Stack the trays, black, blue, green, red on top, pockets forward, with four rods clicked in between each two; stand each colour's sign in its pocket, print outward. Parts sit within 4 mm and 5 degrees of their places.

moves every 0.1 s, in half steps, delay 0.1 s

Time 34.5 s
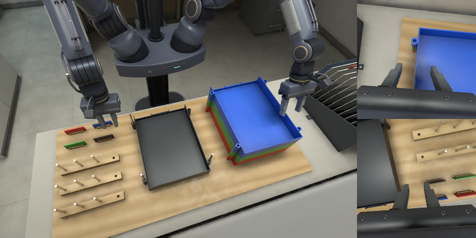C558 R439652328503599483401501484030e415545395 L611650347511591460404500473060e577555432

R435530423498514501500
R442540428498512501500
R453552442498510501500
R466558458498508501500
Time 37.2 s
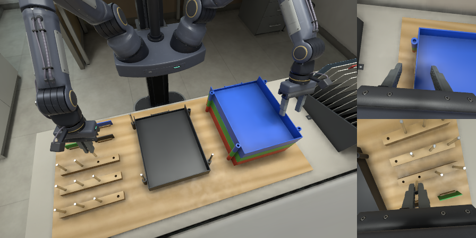C558 R428654311502598482400500493006e413553384 L611650347511591460404500473060e577555432

R585456554500484500500
R592474557500482500500
R594486561500480500500
R597492561502478499500
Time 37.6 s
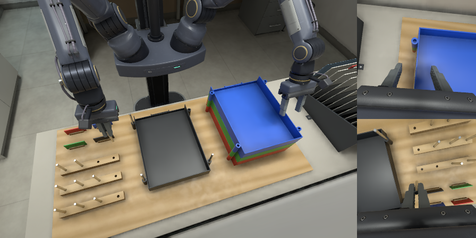C558 R446646323503598483402500481006e417546393 L611650347511591460404500473060e577555432

R594498561502478499500
R595502562500478500500
R594506561500478500500
R593510559500478500500
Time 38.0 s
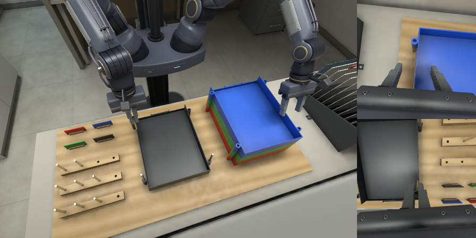C558 R466646336506598484406500465006e422543396 L611650347511591460404500473060e577555432

R594514561502476499500
R592516562501478497500
R592516562499478498500
R594518561500480500500
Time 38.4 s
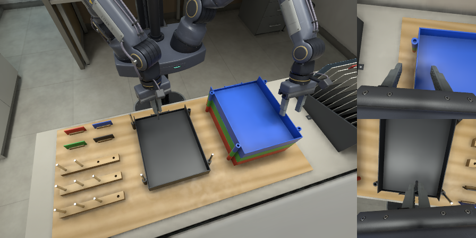C558 R486649348509598485413500451006e431543396 L611650347511591460404500473060e577555432

R594522561500482500500
R588524558500484500500
R583522554499486498500
R571522547501490497500
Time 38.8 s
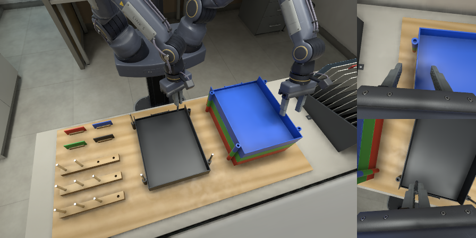C558 R505654361510599486420499439006e444545395 L611650347511591460404500473060e577555432

R556520538502492499500
R537520528
R519520514
R502516503499500498500
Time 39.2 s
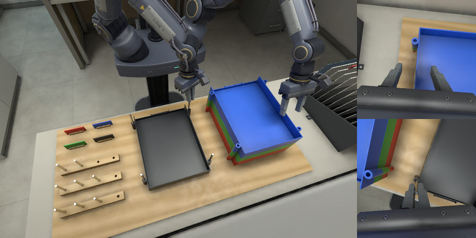C558 R516658368511599487423500436006e454547394 L611650347511591460404500473060e577555432

hold
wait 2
R498498501
hold
hold
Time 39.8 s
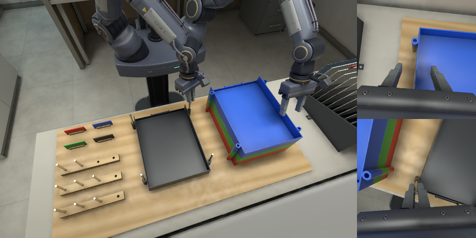C558 R517660368511598487423500436006e456548394 L611650347511591460404500473060e577555432

R496500501
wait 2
R498498501
hold
R498502501
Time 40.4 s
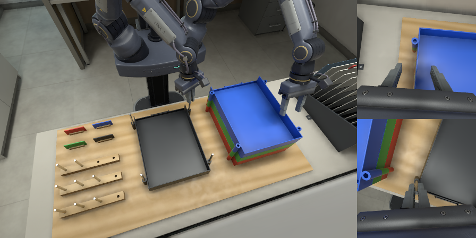C558 R516660368511598487423500436006e456548394 L611650347511591460404500473060e577555432

R497506502
R497512502
R498518501
R498520501
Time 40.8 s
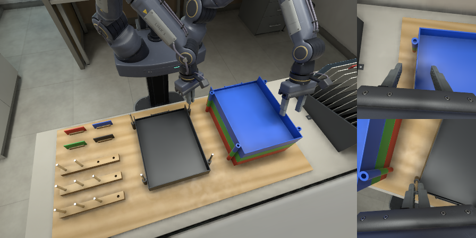C558 R516663368511598487423500436006e457549393 L611650347511591460404500473060e577555432

R498520501
R497518502
R497516502
Re504510488
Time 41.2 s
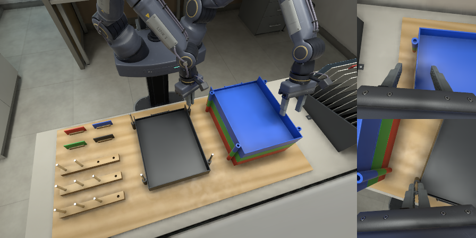C558 R517665368511598487423500436006e459550393 L611650347511591459404500473060e577555432

hold
R497502499
R497490502
R497488502
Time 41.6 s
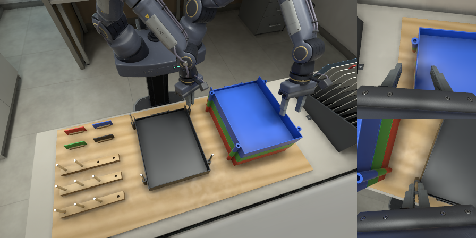C558 R516665368511598487423500436006e458550392 L611651347511591460404500473060e577555432

hold
hold
hold
R498500501500500500540
R498504501500500500540
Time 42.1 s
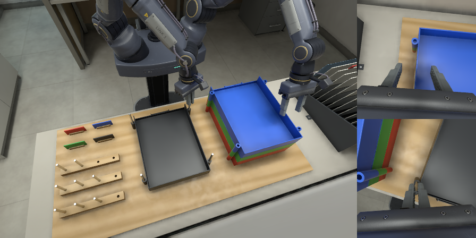C558 R516664368512598487423501436006e458550392 L611650347511591460404500473060e577555432

R498502501498500501540
R498498501498500501540
R497496502500500500534
R497490502
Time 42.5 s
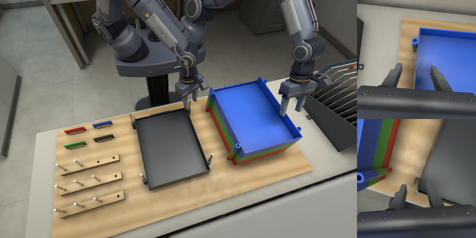C558 R517665368511598487423500436046e458550392 L611650347511591460404500473060e577555432

R497472502
R503452501500502500500
R521438496497512499500
R544434491496524498500
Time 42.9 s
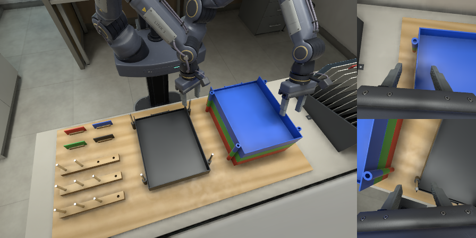C558 R518656367511598486421500438060e455547395 L611650347511591460404500473060e577555432

R562446489493532497500
R570466486493536497500
R577478486492536495500
R576488484492534495500
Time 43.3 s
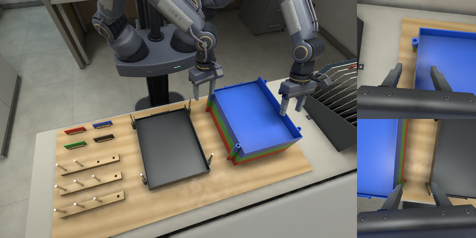C558 R531648365509598480410499457060e462547399 L611650347511591460404500473060e577555432

R568498487493526497500
R553508490496516498500
R530514495499508498500
R508516497
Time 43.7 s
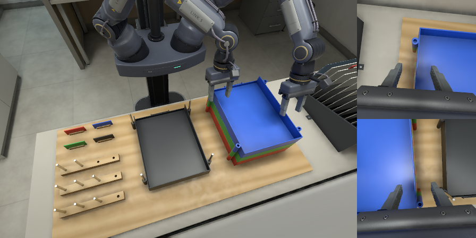C558 R545649362507597476404500473060e476554401 L611650347511591460404500473060e577555432

R498510501
hold
hold
hold
hold
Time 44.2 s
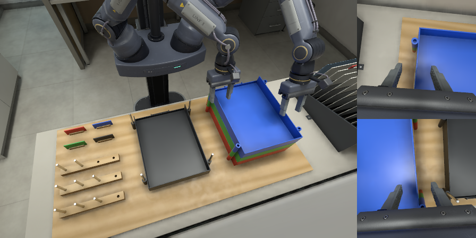C558 R545650362507597475404500473060e477555401 L611650347511591460404500473060e577555432

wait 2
R497500502
hold
R496498501
hold
R497512502500500500460 L497512502500500500460
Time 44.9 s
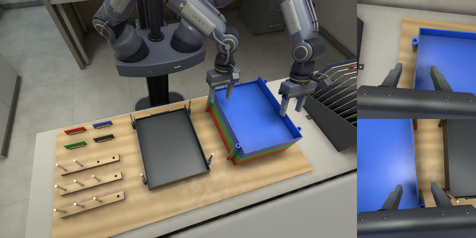C558 R545650362507597475404500473060e476555401 L611650347511591460404500473060e577555432

R497536502500500500460 L498536501499500498460
R498550501500500500460 L498550501499500498460
R498550501499500498500 L497550499500500500500
R497536502 L498534501500500500460
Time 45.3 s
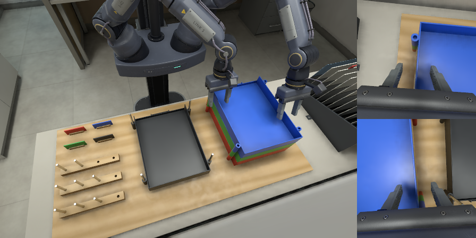C558 R545658362507597476404500473053e479557400 L611658347512591459404500473050e579558429

R497518502500500500460 L497518502500500500460
R498504501500500500468 L497504502500500500471
R498498501
hold
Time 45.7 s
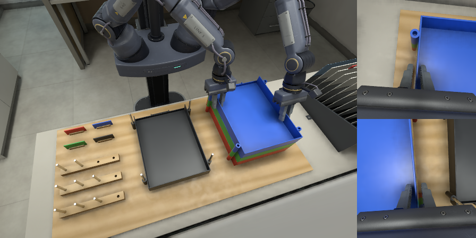C558 R545662362507597475404500473020e481559400 L611662347511591459404500473007e580560427

hold
hold
hold
R496488501 L498488501
R493472500 L497470502
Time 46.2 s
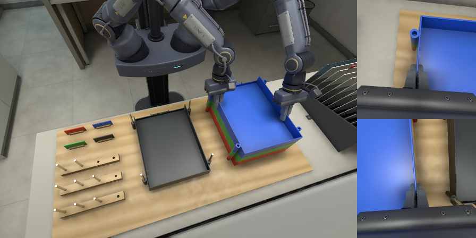C558 R545662362507597475404500473003e481559400 L611662347511591460404500473003e580560427

R475454495 L478452495
R445446488 L447442489
R415450479 L418448480
R395460475 L399458473
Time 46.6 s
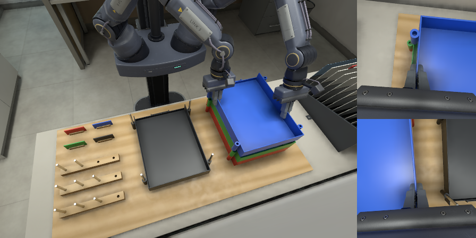C558 R538653360507597475404500472003e471551400 L604653345512591460404500472003e573553429

R389472472 L392472473
R386482471e414470492 L389480472
R387488473 L389486472
R386492471 L388490470
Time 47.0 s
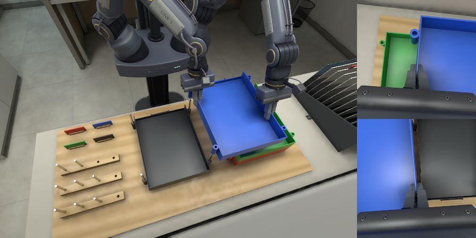C558 R518648355508597475404500472003e457546399 L584649339512591460404500472003e564550426

R386496471 L389494472
R384498473 L386498471
R386500471 L389500472
R386504471 L389502472
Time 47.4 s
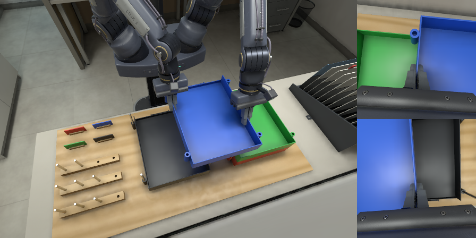C558 R495648348508596475404501472003e441542399 L561648333512591460404500472003e550548420

R390506474 L392504473
R394508476 L397506474
R407508477 L408508476
R424510482 L426508481
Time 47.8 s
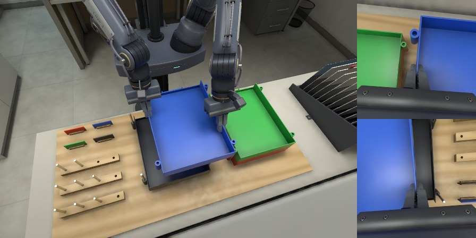C558 R470650341508596475404501472003e425541400 L536650326512591460404500472003e534550412

R449510488 L452510488
R471512495 L474510493
R489510498 L492508498
R497504502
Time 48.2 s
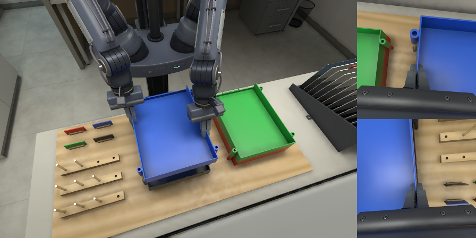C558 R460652338508596475404501472003e422542399 L526652323512591460404500472003e529553409

L501498502
hold
hold
R502504503 L506502501
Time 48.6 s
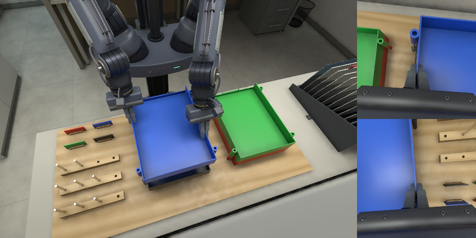C558 R460653338508596475404500472003e422542399 L526653323512591460404500472003e529553409

R503510505 L506508501
R503514505 L506512501
R502516503 L504514502
R501516504 L504514502
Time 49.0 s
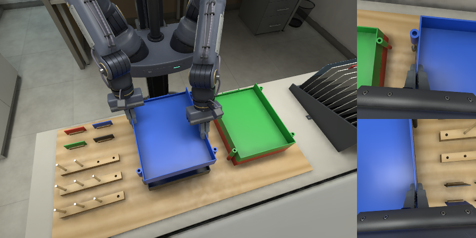C558 R460655338508596475404500473003e424542398 L526655323511591460404500473003e529553408

R501514504 L504514502
R501512504 L504510502
R502510503 L504508502
L503502501
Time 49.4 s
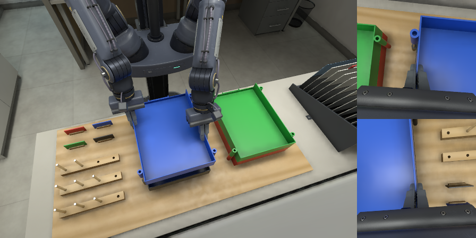C558 R460658339508596475404500472003e425543396 L527659323511591460404500472003e528555407

R501502504
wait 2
R501498504503500501527 L504498502500500500540
L504496502500500500540
L504496502500500500540
R501498504 L504496502500502500540
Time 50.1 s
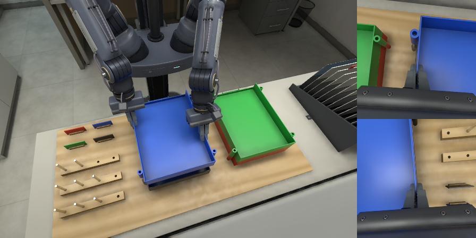C558 R460659338508596474404500472003e426543396 L526659323512591460404500472003e528555407

R502494503 L501492502500502500540
R504486502 L499488503500500500540
R504468502 L499470503500500500533
R502450499 L503454505
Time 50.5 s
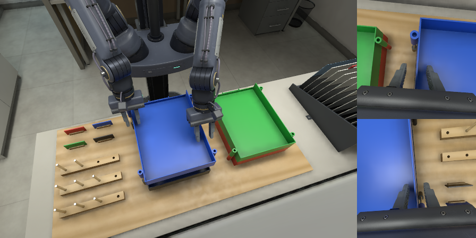C558 R460656339507597475404500473030e424542397 L527656323512591460404500473052e528554408

R497436488500502500500 L520440509
R488436470 L545438514
R474456438497504499500 L576454522
R462478408494506499500 L597474528
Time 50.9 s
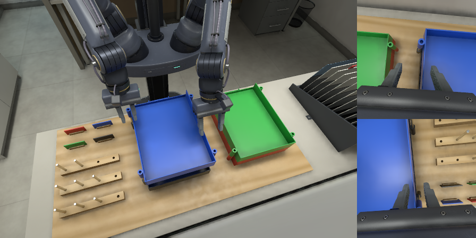C558 R458645334507597475404500474030e421541401 L533645325511591459404500473060e533550413

R459498396493506500500 L602492529
R457506394490508499500 L604500528
R455510393490508499500 L606506531
R456514395490508499500 L604508532
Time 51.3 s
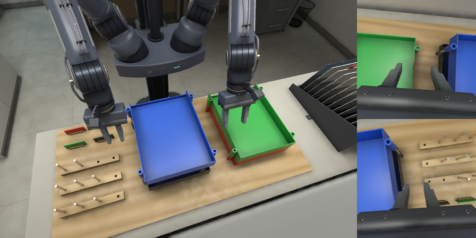C558 R450645312506595470402500479030e420546392 L555644331511591460404500473060e546547419

R456522395489510498500 L604512532
R458530399489510498500 L602516529
R458538403490510499500 L602518529
R461548406490508499500 L602520529
